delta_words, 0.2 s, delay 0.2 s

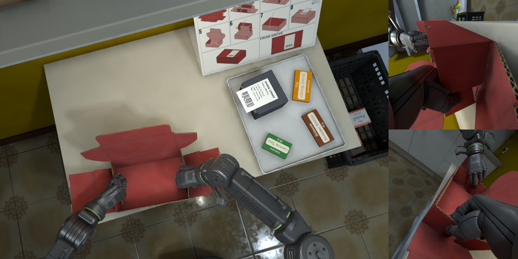R -21 999 39, 0 100 -3, -100 0 -8, 0, tips 12 35 104, 18 44 105, 5 44 105, -8 35 48, -18 35 43. L -247 1003 52, -16 61 77, -98 0 -21, 0, tips 13 -35 103, 20 -44 105, 5 -44 105, -8 -35 48, -18 -35 43. Base. Camera 1052, 0 98 21, 100 0 0

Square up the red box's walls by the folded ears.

R left 1 down 2 away 2 cw 1 open 1t505532480i498484492m498483490r500501499l500501499 L down 9 near 3 tipaway 8 ccw 1 tipleft 2 open 1t505470482i496517491m499516489r500500500l500500500 B500500500
